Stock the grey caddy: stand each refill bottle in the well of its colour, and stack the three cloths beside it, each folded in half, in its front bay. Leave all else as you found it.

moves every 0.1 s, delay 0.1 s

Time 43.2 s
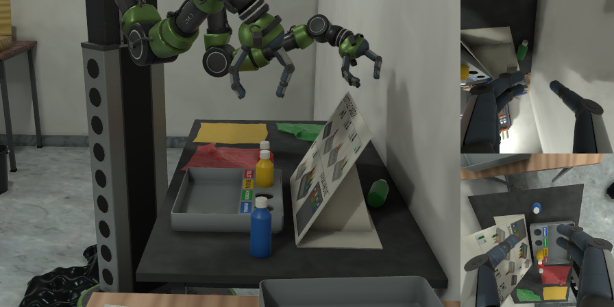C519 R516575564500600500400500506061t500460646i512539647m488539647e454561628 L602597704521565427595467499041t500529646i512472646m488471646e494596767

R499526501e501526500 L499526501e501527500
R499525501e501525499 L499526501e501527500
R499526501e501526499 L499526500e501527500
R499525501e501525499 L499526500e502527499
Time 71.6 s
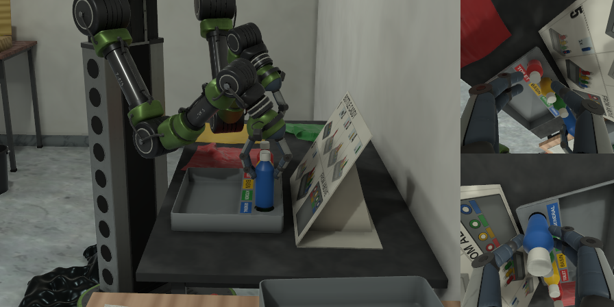C519 R521633601500600500403500523037t500473645i512526646m488528646e451624654 L527617663506600494573491432044t500531646i512470646m488470646e498631730

R500523501
R500524501
R499521501
R499515501
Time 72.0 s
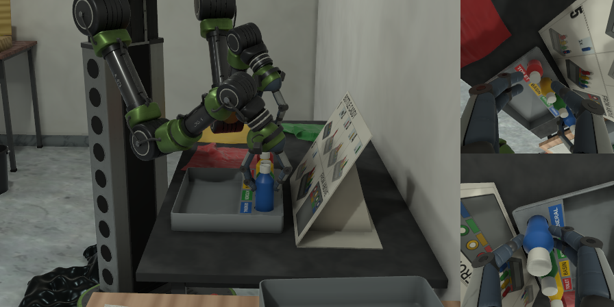C519 R521640601500600500403500523037t500473645i512526646m488528646e449627656 L527617663506600494573491432044t500531646i512470646m488470646e498631730

R499508501
hold
hold
hold
R500499501t500507499i500494499m500493499 L504503507500496500500
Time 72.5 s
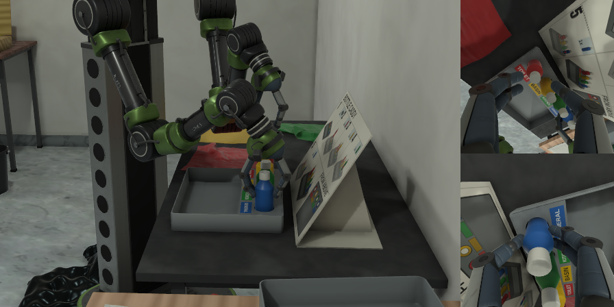C519 R521643601500600500403500523037t500473645i512526646m488528646e448627657 L527617663506600494573491432044t500531646i512470646m488470646e498631730

Rt500501500i500499500m500500501 L509507514500491500500
Rt500499500i500502500m500502500 L517514526501483501500
R500498502t500498500i500503500m500503500 L524519535501478502500
R500493502t500497500i500504500m500503500 L529524543501473502500
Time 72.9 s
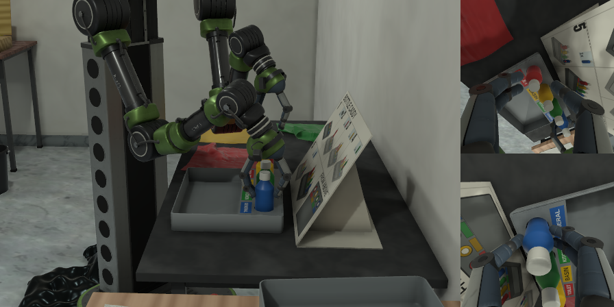C519 R521642601500600500403500523042t500470645i512528646m488531646e448627657 L533622672506600496585493448044t500531646i512470646m488470646e499633735

R500484502t500492500i500508500m500507500 L532526547501470502500
R500471501t500490500i500510500m500508500 L533527549501469502500
R499459501 L533527549501468502500
R499450501 L534527549501468502500
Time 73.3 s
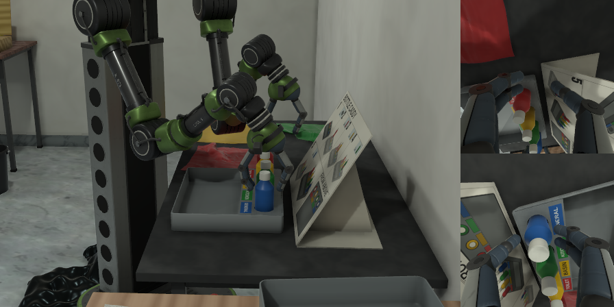C519 R521635601500600500403500523059t500461645i512537646m488537646e450625655 L543630685504600498597496476044t500531646i512470646m488470646e500636746

R499444501t500505500i500495500m500495500 L533527548501469502500
R499444501t500505500i500495500m500495500 L532526547501470502500
R499448501t500505500m500495500 L530525544501472502500
R499458501t500505500i500495500m500495500 L524520536500477502500
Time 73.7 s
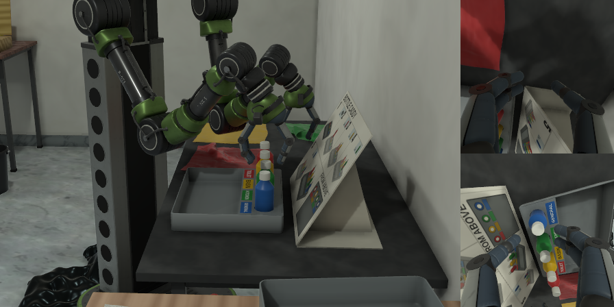C519 R521617601500600500403500523052t500465645i512534646m488534647e457619649 L555639700501600500599499511044t500531646i512470646m488470646e499638754

R499469500i500497500m500497500 L518515527500483501500
R499481500m500497500 L510508516500490500500
Rt500505499i500497500m500496500
Rt500510498i500492499m500492499
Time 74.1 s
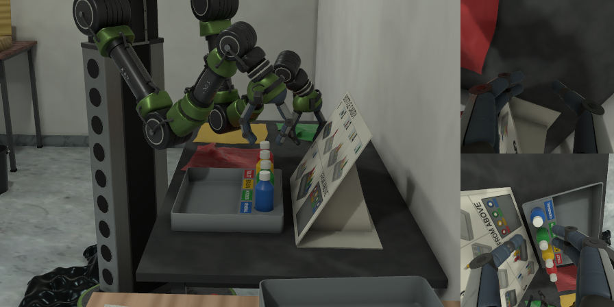C519 R521609601500600500403500523044t500469645i512531646m488530647e460615646 L560643707500600500596500527044t500531646i512470646m488470646e499639757

Rt500499500i500499500m500499500
Rm500502500
Rt500495501 L499499501500500500500
hold
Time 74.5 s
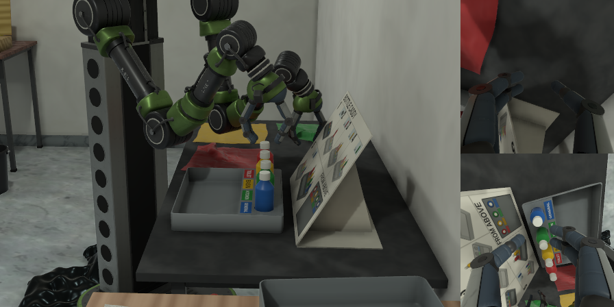C519 R521609601500600500403500523043t500469645i512529646m488529646e460615646 L560643707500600500596500527044t500531646i512470646m488470646e499639757

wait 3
R499498501 L500498500
R499493501e500493500 L500492500e501492498
R499484500e500484500 L500484500e501484499
R499475500e500476499 L499475501e501476499
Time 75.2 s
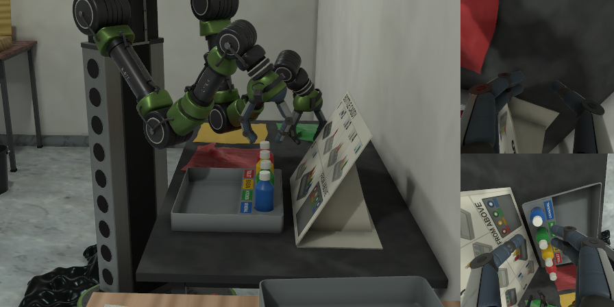C519 R521607601500600500403500523043t500469645i512529646m488530646e460613646 L560641707500600500596500527044t500531646i512470646m488470646e499637756

R499468501e502471498 L499468501e503473497
R499467501e502470498 L499467501e503472496
R499469501e502471499 L499470500e502472497
R500471501e501472499 L499472500e502473498
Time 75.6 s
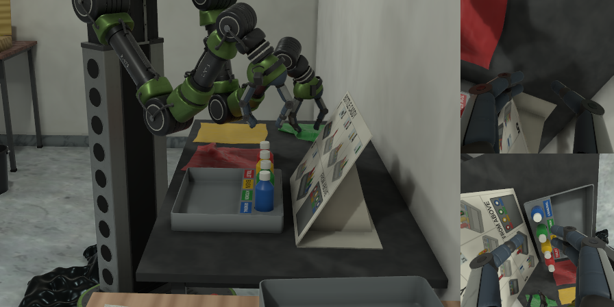C519 R521595601500600500403500523043t500469645i512529646m488530646e461604645 L560629707500600500596500527044t500531646i512470646m488470646e500628756

R499473501e500474500 L499474501e501474499
R499475501e500474500 L499474501e501474499
R499475501e499474500 L499474501e501474499
R499474501e500474500 L499474501e501473499
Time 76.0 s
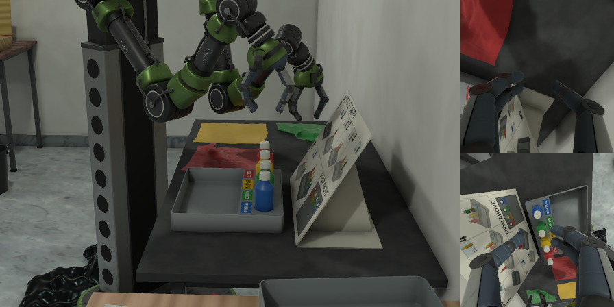C519 R521588601500600500403500523043t500469645i512529646m488530646e461595645 L560622707500600500596500527044t500531646i512470646m488470646e500619756

R499476500e499475501 L499476501e500474500
R499482500e498479502 L500483501e498477502
Le498485502
hold
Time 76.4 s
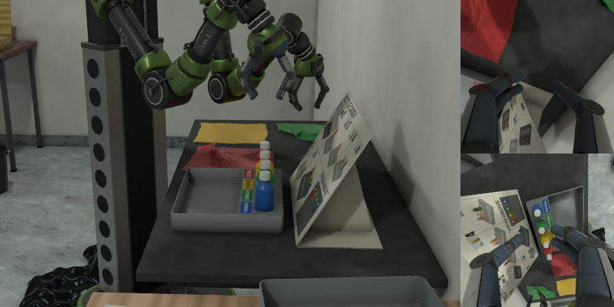C519 R521582601500600500403500523043t500469645i512529646m488530646e460588646 L560615707500600500596500527044t500531646i512470646m488470646e499611756

hold
L499499500
hold
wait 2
B502496507
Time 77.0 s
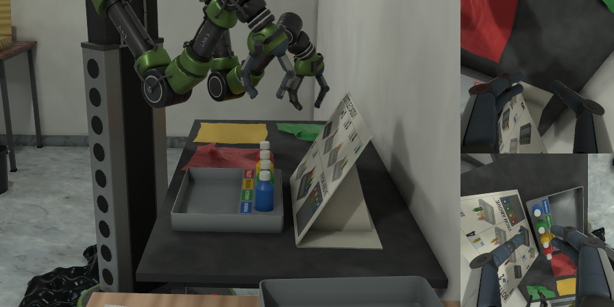C519 R521581601500600500403500523043t500469645i512529646m488530646e460588646 L560615707500600500596500527044t500531646i512470646m488470646e499611757

B505488522
B510478541
L499499498 B514469555
B517464564
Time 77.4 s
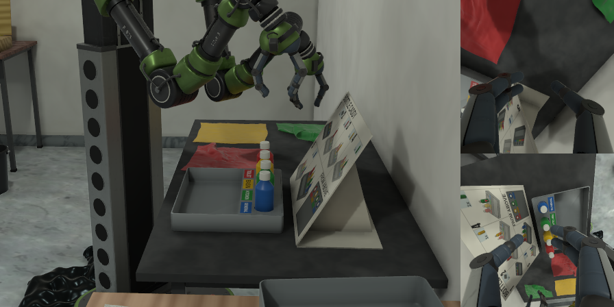C519 R533581603500600500401500513043t500469645i512529646m488530646e467588640 L560615713500600500593500537044t500531646i512470646m488470646e495611755

B517463566
B516466563
B513471553
B510480538
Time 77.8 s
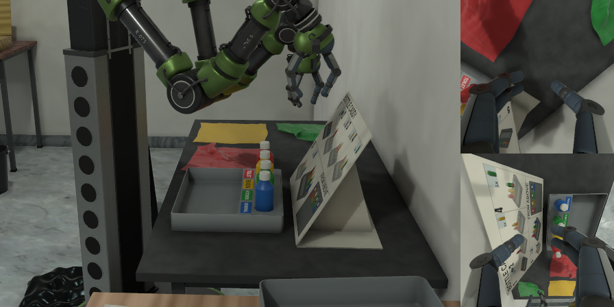C519 R551582605500600500400500495043t500469645i512529646m488530646e480588632 L559615718500600500585500553044t500531646i512470646m488470646e487611750

B505490520
R499498504 B501497509
B497499511
B495498521
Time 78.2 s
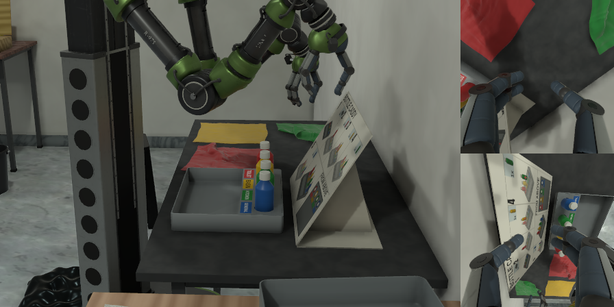C519 R556581609500600500400500491043t500469645i512529646m488530646e484588632 L559615722500600500582500557044t500531646i512470646m488470646e485611749

B493495532
B492493542
B490492552
B488491560
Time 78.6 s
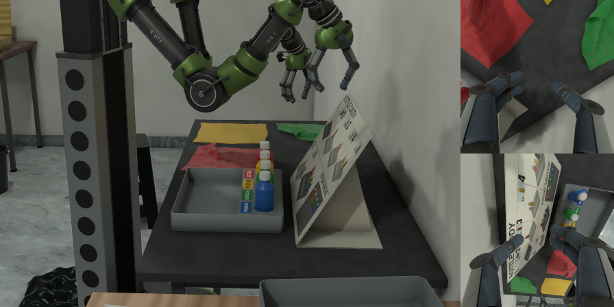C519 R564581623500600500402500479043t500469645i512529646m488530646e489588638 L553615736500600500575500566044t500531646i512470646m488470646e477611754

B487489567
B486488573
B485488577
B484488580
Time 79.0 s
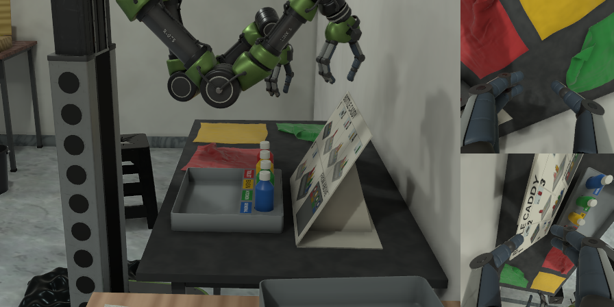C519 R573581651500600500409500459043t500469645i512529646m488530646e497588649 L539615759500600500560500580044t500531646i512470646m488470646e461611761

B484487583
B484486584
B485487583
B485487580
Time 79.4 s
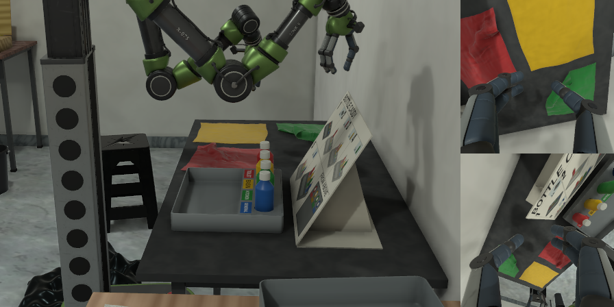C519 R576581684500600500421500439043t500469645i512529646m488530646e503588665 L517615781500600500539500592044t500531646i512470646m488470646e441611764

B485488577
B486489572
B488490566
B489491558
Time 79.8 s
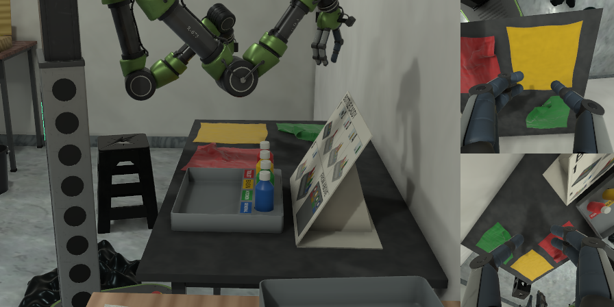C519 R572581714500600500436500423043t500469645i512529646m488530646e505588679 L494615796500600500519500598044t500531646i512470646m488470646e423611763

B490492550
B492494540
B494495530
B496497520
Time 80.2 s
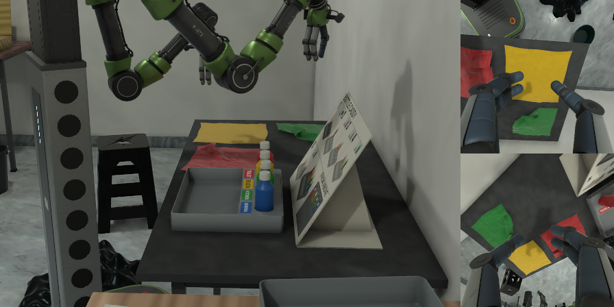C519 R567581730500600500446500416043t500469645i512529646m488530646e505588687 L480615802500600500507500600044t500531646i512470646m488470646e413611761

B498499510
hold
hold
hold
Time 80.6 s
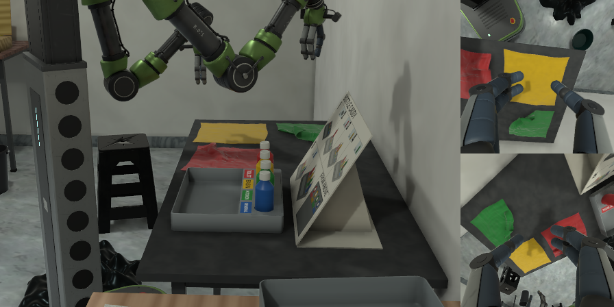C519 R566581732500600500447500415043t500469645i512529646m488530646e504588688 L478615803500600500505500600044t500531646i512470646m488470646e412611761

hold
R495504505500499500500 L499506499
R491511512500497500500 L500515499
R484521524500495500500 L502530499500501500500
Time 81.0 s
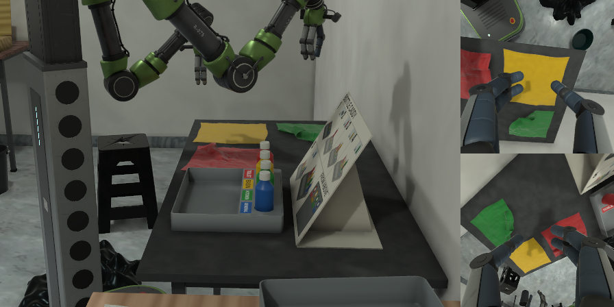C519 R565583734500600500448500415043t500469645i512529646m488530646e503588689 L478617803500600500505500600044t500531646i512470646m488470646e411611760

R478529533500493500500 L503541499
R474535540500492500500 L503548499
R472538543500491500500 L502549498500501500500
R471539544501490500500 L502541498
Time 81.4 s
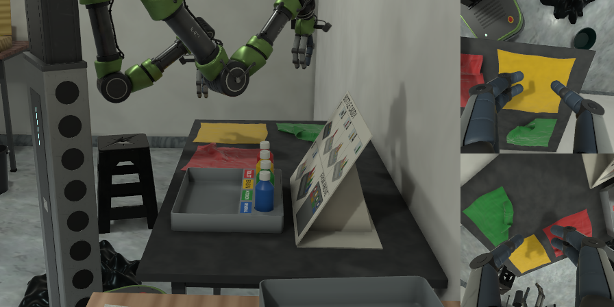C519 R557595748500600499457499410043t500469645i512529646m488530646e496592692 L479634802500600500506500600044t500531646i512470646m488470646e404612758

R471540544501490500500 L502531499
R471540544501490500500 L501518499500501499500
R471540545501490500500
R470540545501490500500
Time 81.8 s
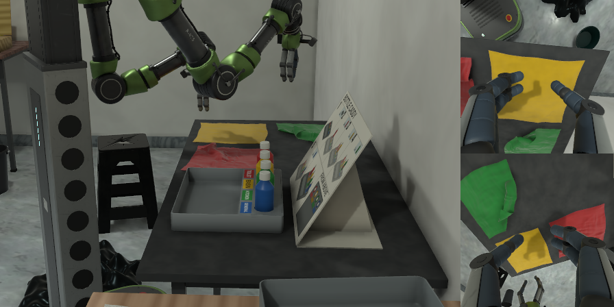C519 R549607761500600499466499406043t500469645i512529646m488530646e489595694 L480640802500600500507500600044t500531646i512470646m488470646e401612757

R470539545501491499500
R470540544501491499500
R471540544500491500500
R471540544500490500500
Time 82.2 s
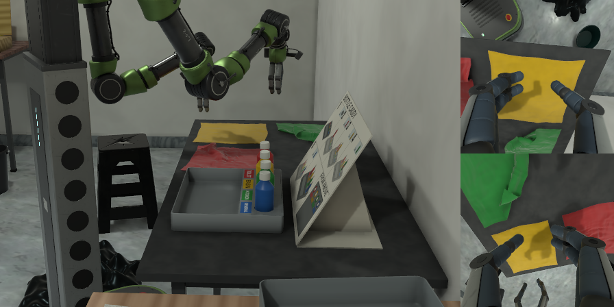C519 R540621777500600499477499403043t500469645i512529646m488530646e483596698 L480640802500600500507500600044t500531646i512470646m488470646e401612757

R472539544501490500500
R472538543501490500500
R474535540501491500500
R478529533501493500500
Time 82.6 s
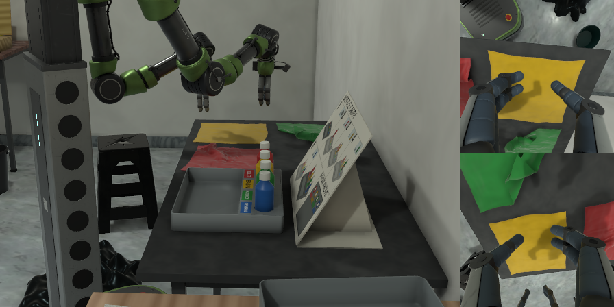C519 R531634792500600499488499401043t500469645i512529646m488530646e481593705 L480640802500600500507500600044t500531646i512470646m488470646e401612757

R483521524501495500500
R490512513
hold
hold
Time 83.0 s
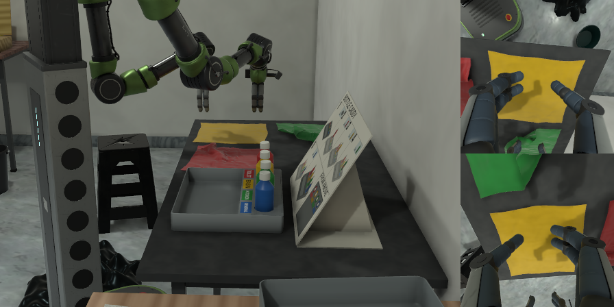C519 R527640799500600500492500400043t500469645i512529646m488530646e480591708 L480640802500600500507500600044t500531646i512470646m488470646e401612757

hold
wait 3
L501499498
hold
hold
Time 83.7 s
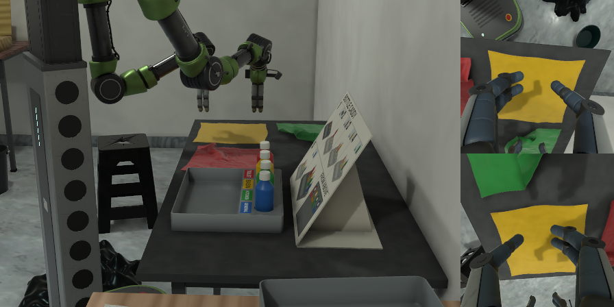C519 R527640799500600500492500400043t500469645i512529646m488530646e480591708 L480640802500600500507500600044t500531646i512470646m488470646e401612757

hold
R500499499
hold
R500500499t500504500i500497500m500496500 L499501499t500496500i500504500m500504500
R501507497t500505500i500496500m500495500 L499507498t500495500m500505500
R501515496i500496500 L499515497t500495500i500504500
R502526494t500504500i500496500m500496500 L500525496500501501500t500496500i500504500m500504500
